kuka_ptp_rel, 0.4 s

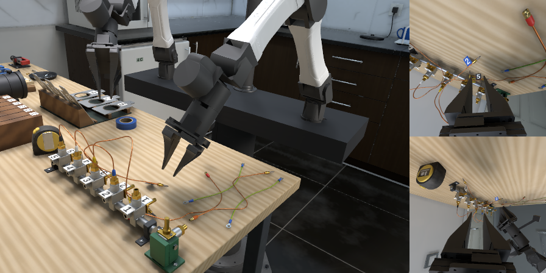R joints 20 19 103 9 70 -17, 512 -90 141, 55 56 -62, -72 69 0, 25. L joints 9 34 95 13 86 34, 565 184 58, 59 -16 -79, -27 89 -38, 25. Camera 1013 584 419, -74 -52 -43, -60 80 6

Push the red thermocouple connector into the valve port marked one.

L: PTP_REL {A1 -3.80, A2 4.67, A3 -13.50, A4 36.11, A5 -4.23, A6 21.98}
L: GRIP(24.8)
